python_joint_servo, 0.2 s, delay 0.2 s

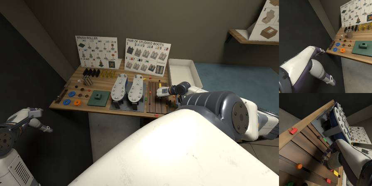R joints -53 47 28 119 68 -38 -54, 318 -433 44, 21 -23 -95, 73 69 0, 5, tips 16 32 124, 16 58 125, 7 45 63, -10 42 56, -22 41 51. L joints 19 18 -10 135 12 -102 28, 497 197 253, 18 -9 -98, -98 -8 -18, 96, tips 15 12 123, 21 -106 124, 4 -106 125, -13 -107 122, -28 -104 102. Torso joints 819. Base. Head -40 54. Camera 106 -46 673, 45 -37 -81, -64 -77 0
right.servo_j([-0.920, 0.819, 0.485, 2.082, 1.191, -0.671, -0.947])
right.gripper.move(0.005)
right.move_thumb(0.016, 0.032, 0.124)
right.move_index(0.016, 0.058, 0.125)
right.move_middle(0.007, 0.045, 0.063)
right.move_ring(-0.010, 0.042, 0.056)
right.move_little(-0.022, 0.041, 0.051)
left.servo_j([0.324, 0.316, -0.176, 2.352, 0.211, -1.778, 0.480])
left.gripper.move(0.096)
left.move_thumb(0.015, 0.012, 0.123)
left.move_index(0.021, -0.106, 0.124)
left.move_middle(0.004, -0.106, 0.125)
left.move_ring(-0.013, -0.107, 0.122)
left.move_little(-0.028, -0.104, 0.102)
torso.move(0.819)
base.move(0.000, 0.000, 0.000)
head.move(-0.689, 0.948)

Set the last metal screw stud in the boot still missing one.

right.servo_j([-0.857, 0.923, 0.466, 1.990, 1.415, -0.782, -0.950])
right.gripper.move(0.000)
right.move_thumb(0.017, 0.047, 0.119)
right.move_index(0.018, 0.044, 0.120)
right.move_little(-0.021, 0.041, 0.052)
left.servo_j([0.323, 0.316, -0.175, 2.352, 0.211, -1.777, 0.480])
